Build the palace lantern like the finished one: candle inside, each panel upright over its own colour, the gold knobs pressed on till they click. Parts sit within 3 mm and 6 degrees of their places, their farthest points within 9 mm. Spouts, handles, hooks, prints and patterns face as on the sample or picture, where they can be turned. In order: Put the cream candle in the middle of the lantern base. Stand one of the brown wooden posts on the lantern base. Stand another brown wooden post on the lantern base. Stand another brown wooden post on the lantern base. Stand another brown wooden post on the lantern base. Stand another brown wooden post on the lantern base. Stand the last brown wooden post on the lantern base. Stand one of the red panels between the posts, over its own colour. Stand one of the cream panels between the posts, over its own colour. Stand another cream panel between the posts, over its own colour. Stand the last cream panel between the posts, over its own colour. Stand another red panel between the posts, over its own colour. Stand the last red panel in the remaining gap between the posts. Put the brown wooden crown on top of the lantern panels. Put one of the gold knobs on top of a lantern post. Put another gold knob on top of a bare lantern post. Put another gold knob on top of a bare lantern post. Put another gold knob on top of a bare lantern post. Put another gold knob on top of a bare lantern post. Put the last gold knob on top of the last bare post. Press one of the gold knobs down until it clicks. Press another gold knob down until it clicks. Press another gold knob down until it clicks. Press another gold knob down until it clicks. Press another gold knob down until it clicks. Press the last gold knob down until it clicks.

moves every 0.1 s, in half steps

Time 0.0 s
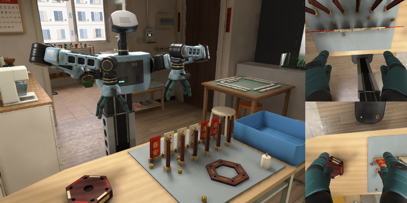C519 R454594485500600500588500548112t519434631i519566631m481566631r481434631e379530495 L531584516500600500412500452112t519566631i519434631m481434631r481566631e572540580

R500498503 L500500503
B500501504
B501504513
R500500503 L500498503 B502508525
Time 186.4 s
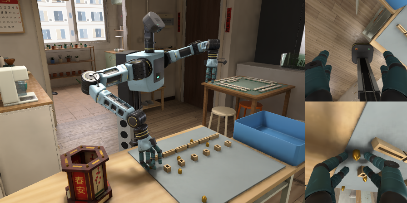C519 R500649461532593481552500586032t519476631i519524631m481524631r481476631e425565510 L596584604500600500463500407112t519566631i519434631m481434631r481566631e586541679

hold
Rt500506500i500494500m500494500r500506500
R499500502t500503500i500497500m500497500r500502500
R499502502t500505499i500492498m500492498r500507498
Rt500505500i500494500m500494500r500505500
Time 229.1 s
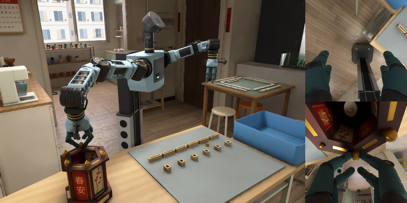C519 R429607441491593536403500475014t519485631i519515631m481510630r481489629e439547497 L596584604500600500463500407112t519566631i519434631m481434631r481566631e586541679

Rt500499500i500501500m500501500r500499500
Rt500496500i500503500m500504500r500496500
R499498504t500494500i500505500m500506500r500494500
Ri500506500m500508501r500493501
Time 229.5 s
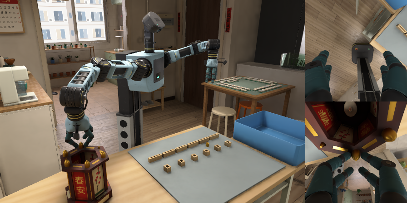C519 R429607441490593536403500475022t519480632i519518631m481514630r481485629e439547497 L596584604500600500463500407112t519566631i519434631m481434631r481566631e586541679

Ri500503500m500507501r500494501
R500494503t500496499i500505500m500509501r500492501
R503468505500498500500
R515446510500492500500r500495501
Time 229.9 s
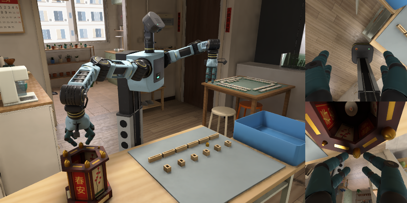C519 R430604441490593536403500475031t519476631i519523631m481522631r481478630e439546498 L596584604500600500463500407112t519566631i519434631m481434631r481566631e586541679

R554446530502472501500t500499500
R598466548503450500500e479450534
R629494564504432501500
R644518572506420502500
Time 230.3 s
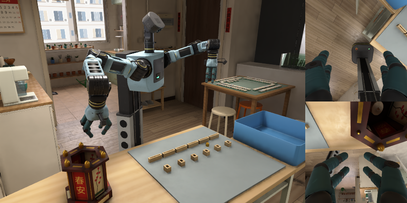C519 R446599449478592532416499446033t519476631i519524631m481524631r481476631e435538503 L596584604500600500463500407112t519566631i519434631m481434631r481566631e586541679

R647532571506412502500
R647540571506406502500
R645540573505400504500
R645540576505396504500
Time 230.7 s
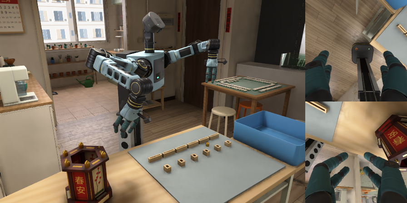C519 R472606461460590516460498408033t519476631i519524631m481524631r481476631e438537502 L596584604500600500463500407112t519566631i519434631m481434631r481566631e586541679

R645538576503392505500
R645540576503390505500
R644540574500388506500
R644540574500386506500
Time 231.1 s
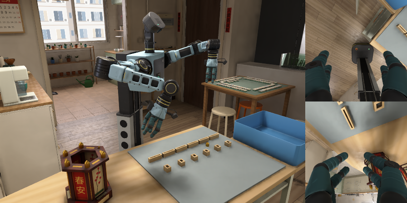C519 R497613472454588487526499403033t519476631i519524631m481524631r481476631e447545493 L596584604500600500463500407112t519566631i519434631m481434631r481566631e586541679

R641540575499386504500
R641540575499386504500
R641538575495388503500e602612476
R641538575495390503500
